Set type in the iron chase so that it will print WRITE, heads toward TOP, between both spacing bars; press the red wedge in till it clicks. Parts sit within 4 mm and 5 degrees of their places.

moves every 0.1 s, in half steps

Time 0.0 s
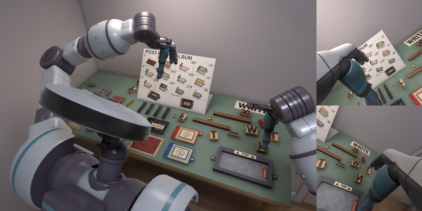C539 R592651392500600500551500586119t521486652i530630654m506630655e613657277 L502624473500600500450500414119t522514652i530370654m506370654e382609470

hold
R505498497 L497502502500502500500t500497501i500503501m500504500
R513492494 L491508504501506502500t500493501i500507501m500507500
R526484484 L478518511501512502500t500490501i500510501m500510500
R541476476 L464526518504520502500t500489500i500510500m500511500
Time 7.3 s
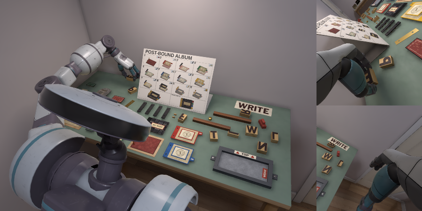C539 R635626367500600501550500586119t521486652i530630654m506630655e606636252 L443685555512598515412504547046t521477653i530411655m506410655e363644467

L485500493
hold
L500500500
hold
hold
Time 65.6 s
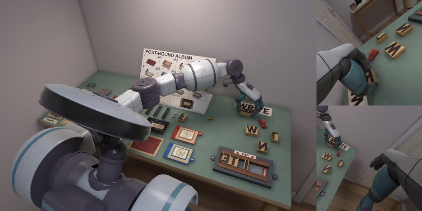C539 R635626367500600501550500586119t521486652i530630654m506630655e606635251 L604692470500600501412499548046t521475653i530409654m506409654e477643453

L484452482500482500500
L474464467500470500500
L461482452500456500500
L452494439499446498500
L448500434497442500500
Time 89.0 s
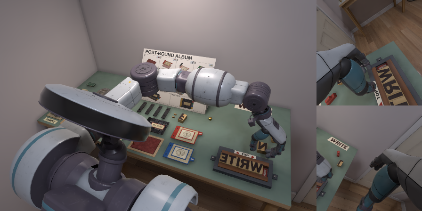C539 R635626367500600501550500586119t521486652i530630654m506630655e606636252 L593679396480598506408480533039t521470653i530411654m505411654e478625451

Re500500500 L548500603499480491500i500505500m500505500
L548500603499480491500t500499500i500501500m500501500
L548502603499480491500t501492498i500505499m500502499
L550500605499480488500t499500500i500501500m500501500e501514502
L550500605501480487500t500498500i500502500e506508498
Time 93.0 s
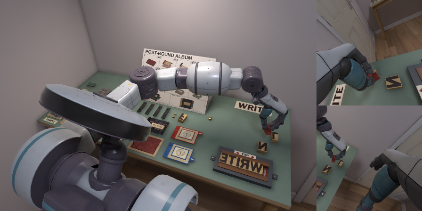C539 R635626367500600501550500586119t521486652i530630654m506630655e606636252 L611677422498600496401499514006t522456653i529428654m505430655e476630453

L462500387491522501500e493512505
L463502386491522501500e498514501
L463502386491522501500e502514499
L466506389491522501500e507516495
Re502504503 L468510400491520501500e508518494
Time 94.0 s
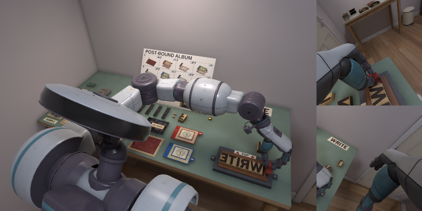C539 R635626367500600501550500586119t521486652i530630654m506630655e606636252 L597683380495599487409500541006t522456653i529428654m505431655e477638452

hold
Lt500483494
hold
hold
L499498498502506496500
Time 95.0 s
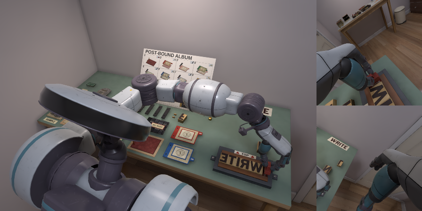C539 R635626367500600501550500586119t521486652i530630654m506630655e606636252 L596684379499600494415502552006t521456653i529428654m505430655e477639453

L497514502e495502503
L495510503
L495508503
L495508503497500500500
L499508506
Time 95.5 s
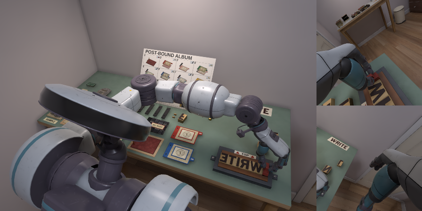C539 R635626367500600501550500586119t521486652i530630654m506630655e606636252 L595686380499600494415503552006t521455653i529428654m505430655e476640453

L500508507498500501500
L503506508t500484495m501510496
L502504506503500500500
L500504500508500497500
L497506492515500494500
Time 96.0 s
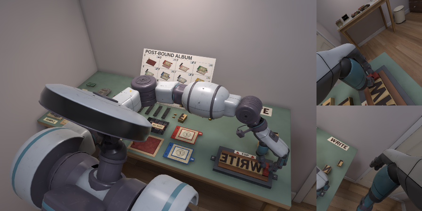C539 R635626367500600501550500586119t521486652i530630654m506630655e606636252 L596688381500600495415503553006t521456653i529428654m506430655e476641453

L496510491519500492500
L495512489519500492500
hold
L498502497506500498500
hold
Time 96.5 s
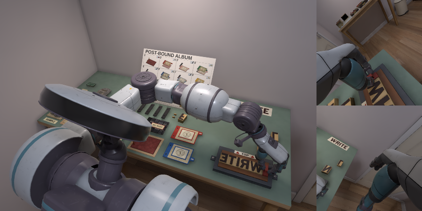C539 R635626367500600501550500586119t521486652i530630654m506630655e606636252 L595689380505600507415501553006t521456653i529428654m506430655e476637453

L500500500
Lt500488496i500508497m500507496
L500502500t500496499i500503499m500502499
L500504500t500501500i500499500m500499500
hold
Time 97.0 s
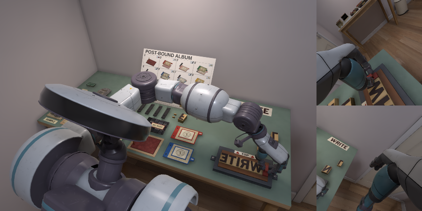C539 R635626367500600501550500586119t521486652i530630654m506630655e606636252 L595689379505600507415501553008t521456653i529427655m505429655e476636453

L502506499t500501500i500499500m500499500
L503506500495494503500t500502500e502496499
L505506504491486509500t500504500i500497500m500497500
L506504505490482510500t501507500i500494500m501493499
L505502504491482509500t501508501m501492499
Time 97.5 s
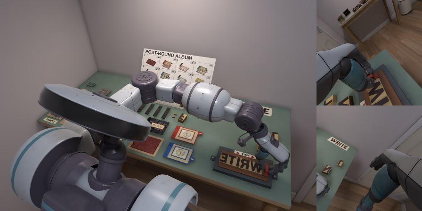C539 R635626367500600501550500586119t521486652i530630654m506630655e606636252 L596690380500600503411499546014t521459653i529423655m506425655e477636452

L504496502493488505500t501508501i500498500m500496499
L503490500497494500500i501501500
L504482499498498497500t500501500m500501500
L506480498t500497500m500501500
L515484497i500501500
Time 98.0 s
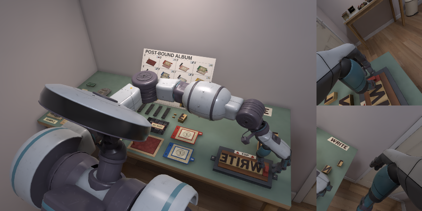C539 R635626367500600501550500586119t521486652i530630654m506630655e606636252 L597687380499600500409499541023t522465653i530421655m506421655e478635452

L523492494
L521498492
L514504495
L503506498
L500508500
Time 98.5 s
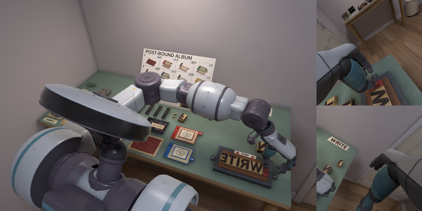C539 R635626367500600501550500586119t521486652i530630654m506630655e606636252 L601686379499600500409499541021t522463653i530422655m506421654e481635450

L500510500
L500514500
L500518500
L501522502t499499500
L501526502t499500500e495508503
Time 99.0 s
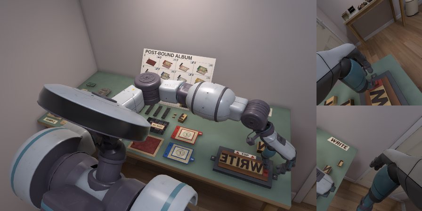C539 R635625367500600501550500586119t521486652i530630654m506630655e606636252 L601687378499600500409499541020t522462653i530422655m506421654e481636449

L501528502e493510505
L503530500e495514503
L503532500e493518505
Le493518505
hold
hold
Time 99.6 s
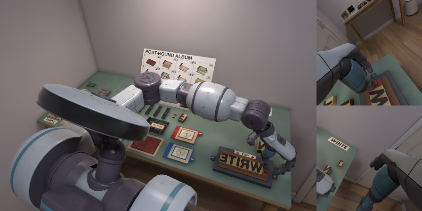C539 R635625367500600501550500586119t521486652i530630654m506630655e606636252 L601687378498600500409498541020t521462653i530422655m506421654e481635449

L504520502499500496500t501506501i500496500m500496500
L502510503t501511501i500492500m500493500
L502500503t501516501i500489500m500490500
L500486503t501520501i500489500m500489500
L497458502t500515500i500489500m500489500e495476503
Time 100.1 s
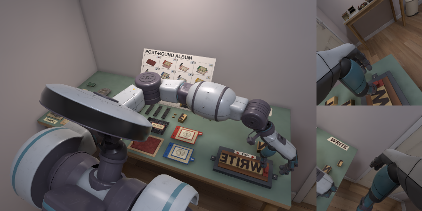C539 R635626367500600501550500586119t521486652i530630654m506630655e606636252 L601686379500600500409500541049t522479654i530409655m506409655e481635450

L493432500i500489500m500489500e497462502
Re498498501 L482416503t500507500i500489500m500489500e486432508
L469412508t500508500i500489500m500489500e474414511
L450410513t500510500i500489500m500489500e453414521
Re498498501 L434420517t500510500i500489500m500489500
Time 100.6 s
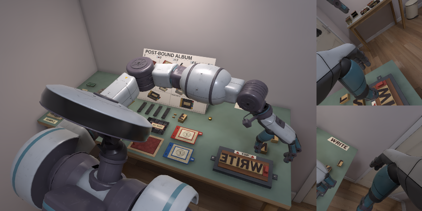C539 R635626367500600501550500586119t521486652i530630654m506630655e606635252 L593664380501600500409501541080t521492653i530391655m506392655e475619452

L425438519t500511500i500489500m500489500
L423462520t500511500i500490500m500489500
L432482519t500510500i500491500m500490500e442490532
L443494516m500494500e451492525
L458500510
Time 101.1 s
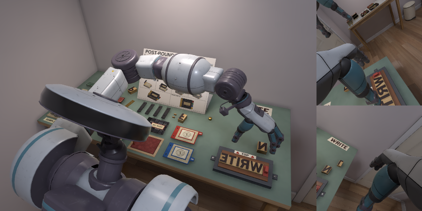C539 R635626367500600501550500586119t521486652i530630654m506630655e606635251 L576657385501600500409501541110t521507653i530377655m506377655e460613460

L475502506
L488502504
hold
hold
hold
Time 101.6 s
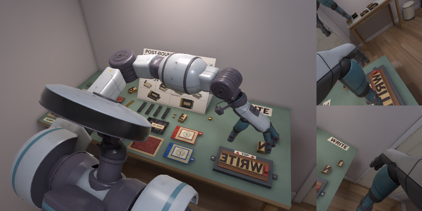C539 R635626367500600501550500586119t521486652i530630654m506630655e606636252 L574657386500600500409500541110t521507654i530377655m506377655e457613462

hold
hold
hold
hold
hold
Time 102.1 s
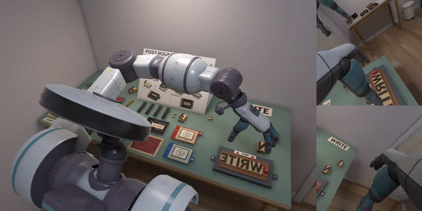C539 R635626367500600501550500586119t521486652i530630654m506630655e606636252 L574657385500600500409500541110t521507654i530377655m506377655e457613462

done
